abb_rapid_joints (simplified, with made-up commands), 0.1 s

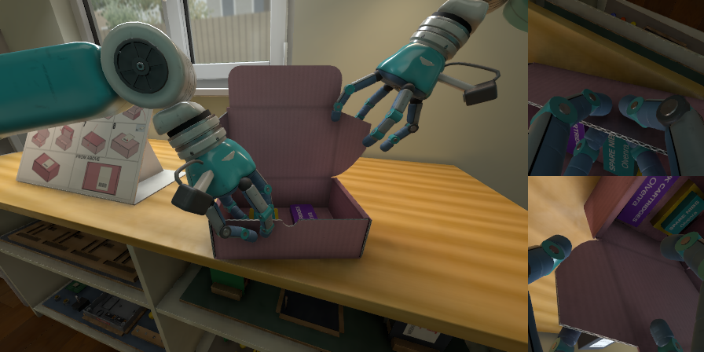R joints 57 47 -31 102 82 -89 -25, 507 -168 173, 16 46 -88, 14 87 48, 86, tips 0 -50 123, 49 0 123, 0 49 123, -50 0 123. L joints 61 34 -60 111 72 -73 37, 391 10 61, 0 -46 -89, -72 62 -32, 15, tips 0 12 123, 13 0 124, 0 -16 123, -14 0 123. Torso joints 353. Base. Head 0 24. Camera 170 0 237, 91 0 -41, 0 -100 0
T_ROB_R: MoveAbsJ [56.9,47.5,-30.6,102.3,81.9,-88.8,-25.0], v10, fine, tool0;
T_ROB_R: g_MoveTo 85.6;
T_ROB_R: Set_thumb [0.0,-49.5,123.1];
T_ROB_R: Set_index [49.3,0.0,123.1];
T_ROB_R: Set_middle [0.0,49.5,123.1];
T_ROB_R: Set_ring [-49.6,0.0,123.2];
T_ROB_L: MoveAbsJ [61.2,34.4,-59.6,110.6,72.4,-73.2,36.7], v10, fine, tool0;
T_ROB_L: g_MoveTo 15.1;
T_ROB_L: Set_thumb [0.0,12.5,123.1];
T_ROB_L: Set_index [13.4,0.0,123.6];
T_ROB_L: Set_middle [0.0,-16.0,122.8];
T_ROB_L: Set_ring [-13.7,0.0,123.5];
Set_torso [352.8];
Set_base [0.0,0.0,0.0];
Set_head [-0.1,23.9];

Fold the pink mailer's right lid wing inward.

T_ROB_R: MoveAbsJ [55.9,47.4,-31.0,103.0,80.8,-88.1,-24.2], v60, fine, tool0;
T_ROB_R: g_MoveTo 86.1;
T_ROB_R: Set_thumb [0.0,-49.7,122.8];
T_ROB_R: Set_index [49.7,0.0,123.1];
T_ROB_R: Set_middle [0.0,50.0,122.9];
T_ROB_R: Set_ring [-49.6,0.0,123.1];
T_ROB_L: MoveAbsJ [60.9,34.2,-59.9,110.4,72.0,-73.0,36.5], v40, fine, tool0;
T_ROB_L: g_MoveTo 6.9;
T_ROB_L: Set_thumb [0.0,7.5,123.1];
T_ROB_L: Set_index [7.4,0.0,122.6];
T_ROB_L: Set_middle [0.0,-12.0,122.9];
T_ROB_L: Set_ring [-7.6,0.0,122.5];
